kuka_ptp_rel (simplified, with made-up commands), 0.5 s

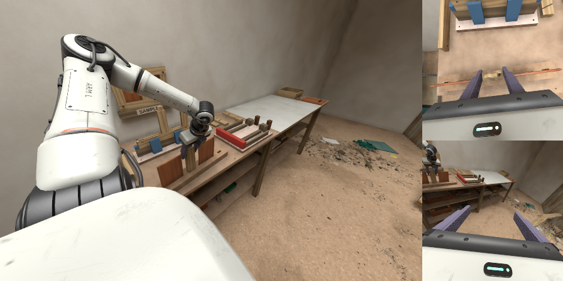R joints 13 59 50 120 -67 94 -22, 374 -335 419, 65 66 -38, 75 -64 18, 128. L joints -7 118 -15 115 -95 75 130, 314 568 136, -10 44 -89, 98 22 0, 58. Torso joints 404. Base. Head 57 33. Camera 119 75 543, 46 70 -55, 84 -55 0

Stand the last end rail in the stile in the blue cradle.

L: PTP_REL {A1 0.24, A2 -0.02, A3 -0.37, A4 -0.01, A5 -0.11, A6 -0.17, A7 -0.37}
L: GRIP(17.5)
